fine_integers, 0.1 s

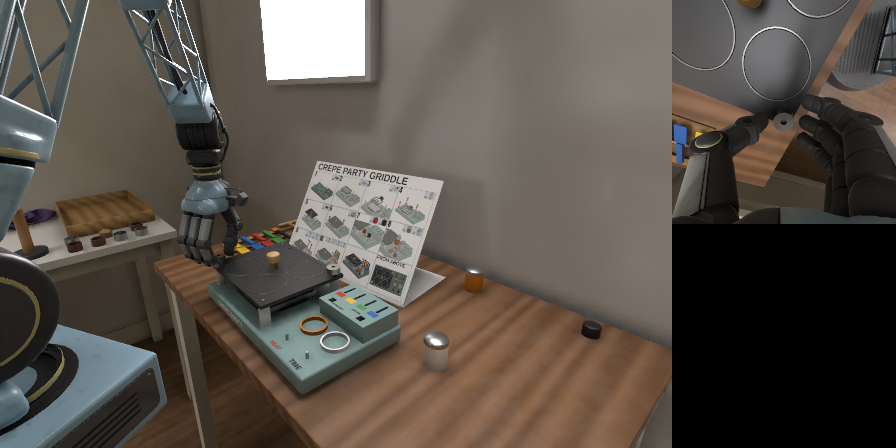R 556 100 121, -2 0 -100, -99 14 2, 41, tips 0 -34 176, 30 31 178, 0 31 178, -30 31 178. Base. Camera -105 -478 484, 87 36 -34, 38 -93 -3
55628,9990,12118,20509,-23611,-184,4121,0,-3362,17569,3034,3079,17763,0,3088,17832,-3034,3068,17803,0,0,0

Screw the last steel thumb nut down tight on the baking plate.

55556,9919,12106,22826,-21299,-179,3390,0,-2862,17569,3034,2629,17763,0,2488,17832,-3034,2568,17803,-7,0,-4
